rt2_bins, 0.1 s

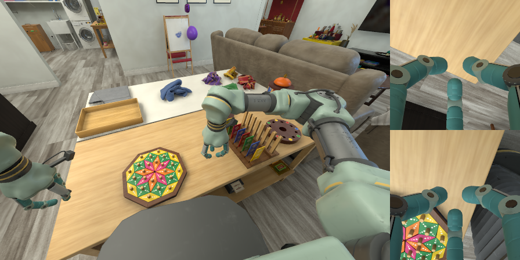R 417 -158 150, 4 -5 -100, -100 9 -4, 20, tips 0 -18 146, 16 9 147, -16 9 146. L 354 358 150, 0 0 -100, -33 -94 0, 20, tips 0 19 146, 15 -9 146, -15 -9 147. Base. Head -12 43. Camera 106 -16 586, 71 -15 -68, -21 -98 0

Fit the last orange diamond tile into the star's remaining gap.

1 128 128 128 128 128 128 217 128 128 128 128 128 128 128 128 128 128 128 128 128 128 128 219 128 128 128 128 128 128 128 128 128 128 128 128 128 128
